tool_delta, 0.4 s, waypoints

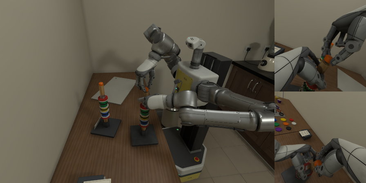R 50 351 613, 7 100 3, -86 7 -50, 16, tips 16 32 135, 26 64 136, 6 64 135, -11 47 60. L 50 418 617, -33 47 82, 93 0 38, 11, tips 17 -32 122, 18 -69 123, 7 -49 67, -11 -47 60. Base. Camera 710, 1 52 85, 100 -2 0

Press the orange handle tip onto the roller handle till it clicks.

R500500501500500500485t498516495i498490497m500495498r500500500 L500501500500500500489t500491498i501510496m500501501r500500500 B500500500
